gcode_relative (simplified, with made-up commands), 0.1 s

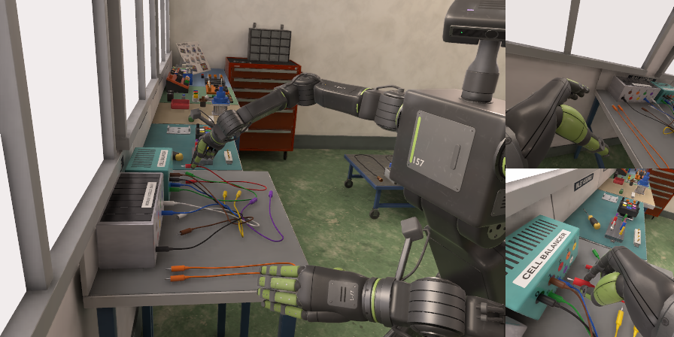R 503 -589 114, 44 -10 -89, -22 -98 0, 1, tips 16 35 124, 17 57 126, 7 44 64, -10 41 57, -22 40 52. L 526 161 191, -2 -85 -53, -96 17 -23, 96, tips 15 12 123, 21 -106 124, 4 -106 125, -13 -107 122, -28 -104 102. Base. Camera 833 653 602, -37 -86 -36, -92 38 6

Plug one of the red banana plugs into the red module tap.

T1 G91 G1 X8.6 Y22.8 Z0.1 A0.0 B0.0 C-0.2 S0.0
T1 M100 (thumb) -0.2 -1.9 1.0
T1 M100 (index) -0.5 1.8 0.6
T1 M100 (little) -0.4 1.1 -1.1
